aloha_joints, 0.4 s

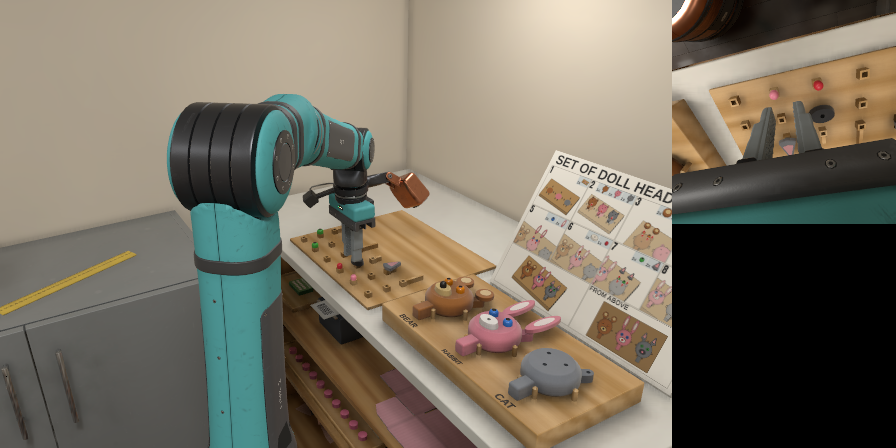R joints -57 -1 112 0 69 47, 374 475 75, 0 -1 -100, -17 99 -1, 22. Base. Camera -10 -617 666, 28 87 -41, 95 -32 -3
[-0.992, -0.010, 1.948, -0.008, 1.207, 0.823, 0.20, 0.000, 0.000, 0.000]

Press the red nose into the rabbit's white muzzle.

[-1.051, 0.049, 1.921, 0.000, 1.171, 0.880, 0.20, 0.000, 0.000, 0.000]
